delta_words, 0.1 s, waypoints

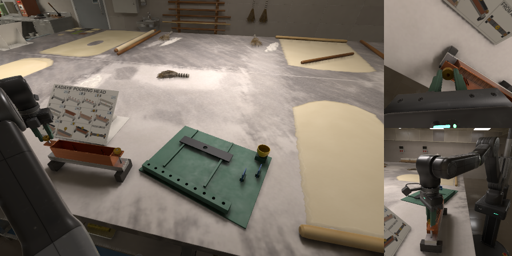R -614 516 609, 0 100 0, 89 0 45, 25. Base. Camera 677, 0 61 79, 100 0 0

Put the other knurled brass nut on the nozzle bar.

R down 2 tipaway 0 close 25 B500499500
